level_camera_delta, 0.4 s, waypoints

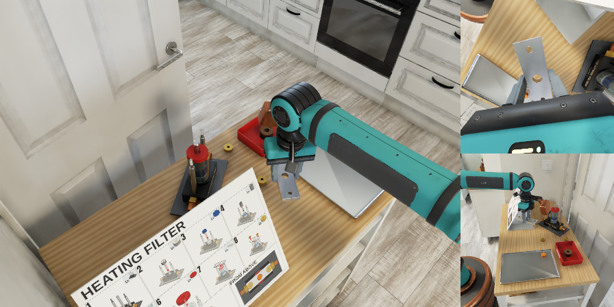R 135 731 572, 1 100 0, -99 1 -13, 44. Camera 893, 0 75 66, 100 0 0

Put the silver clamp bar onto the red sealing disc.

R350429554500528500486
